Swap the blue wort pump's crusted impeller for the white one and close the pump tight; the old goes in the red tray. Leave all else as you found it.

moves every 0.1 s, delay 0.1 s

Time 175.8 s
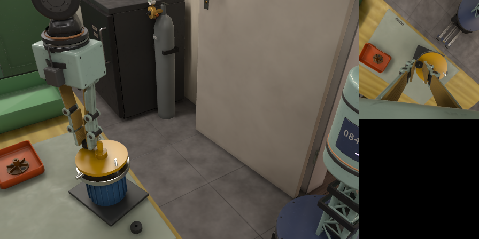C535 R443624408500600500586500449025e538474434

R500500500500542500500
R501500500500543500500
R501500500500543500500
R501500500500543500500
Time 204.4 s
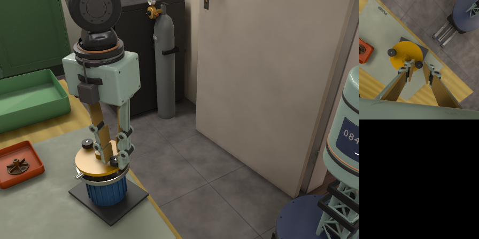C535 R463624391500600500595500469032e549465425

R500500500500458500500
R499500500500457500500
R500500500500457500500
R500500500500457500500
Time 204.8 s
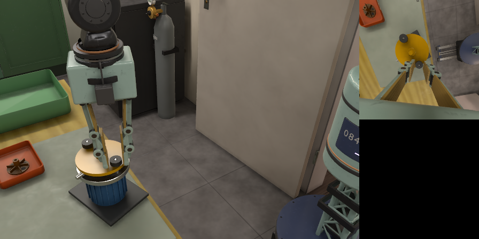C535 R463624391500600500595500531032e549465425

R500500500500457500500
R500500500500457500500
R500500500500457500500
R500500500500457500500
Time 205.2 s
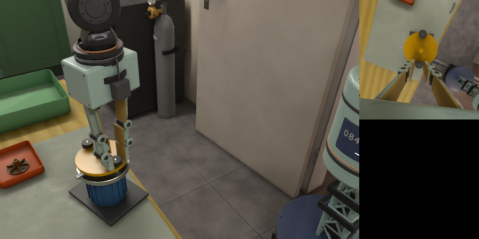C535 R463624391500600500559500580032e549465425

R500500500500462500485
R500500500500478500500
R500500500500494500500
R500500500500503500500
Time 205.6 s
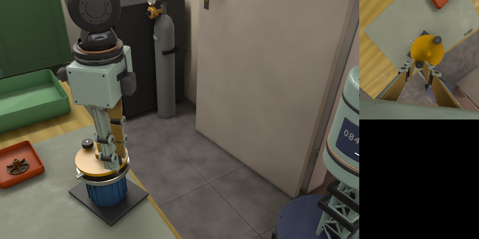C535 R463624391500600500520500598027e549465424

R500500500500510500500
R500500500500524500500
R500500500500536500500
R500500500500542500500
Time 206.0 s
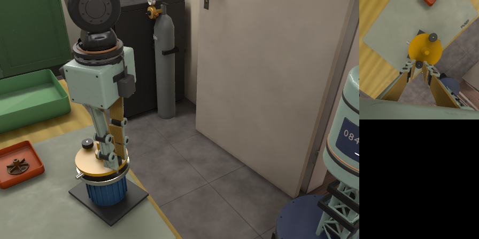C535 R463624391500600500543500590025e549465424

R500500500500543500500
R500500500500543500500
R500500500500543500500
R500500500500542500500
